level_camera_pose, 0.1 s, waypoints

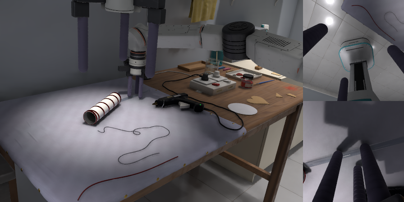R -31 458 1193, 0 100 0, 15 0 99, 38. L -47 147 531, 0 100 0, 3 0 100, 116. Camera 475, 3 38 93, 100 -8 0
R492614548500600500515500599038 L488537383500600500503500600116

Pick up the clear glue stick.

R498614556500600500515500599038
